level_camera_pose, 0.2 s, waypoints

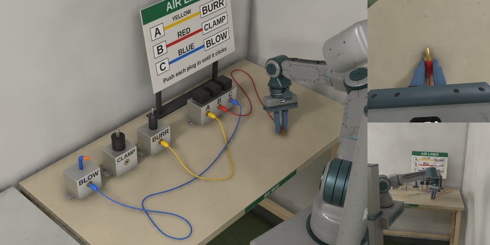R 338 1283 1726, 9 95 -29, -96 0 -29, 15. Base. Camera 2147, 0 59 81, 100 0 0
R584821682509595471404500471015 B500500500

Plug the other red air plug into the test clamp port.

R585821682509595471404501472000
